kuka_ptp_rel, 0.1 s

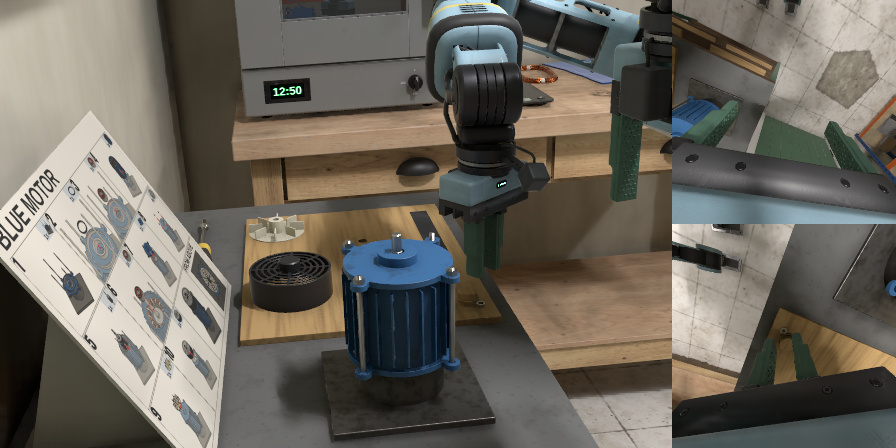R joints 146 42 -115 122 103 -74 139, 426 -179 71, 1 0 -100, 91 41 1, 21. L joints 143 36 -82 107 115 -105 76, 430 144 251, 0 0 -100, 0 100 0, 110. Torso joints 378. Base. Camera 837 624 479, -25 -90 -36, -95 29 -6

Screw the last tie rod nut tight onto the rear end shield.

R: PTP_REL {A1 -0.87, A2 0.07, A3 -0.44, A4 0.15, A5 -1.15, A6 0.61, A7 0.29}
